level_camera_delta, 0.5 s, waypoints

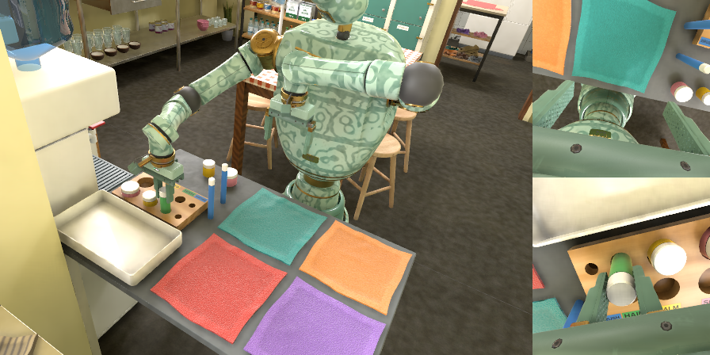R -218 731 884, 0 100 0, -86 0 51, 29. L 115 539 929, 0 100 0, -87 0 49, 110. Base. Camera 816, 6 58 81, 99 -11 0

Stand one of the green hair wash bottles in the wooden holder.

R500513500500500500495 L500500500 B500500500
